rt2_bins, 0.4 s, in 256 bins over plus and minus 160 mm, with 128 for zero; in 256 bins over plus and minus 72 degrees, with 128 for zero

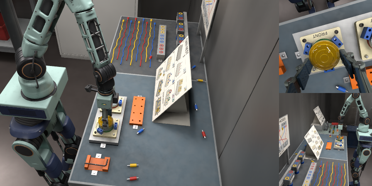R 331 -26 92, -1 0 -100, 1 100 0, 68. Base. Camera 506 -760 1001, -3 71 -70, 99 9 4

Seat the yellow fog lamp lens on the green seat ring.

0 128 128 127 128 128 128 157 128 128 128
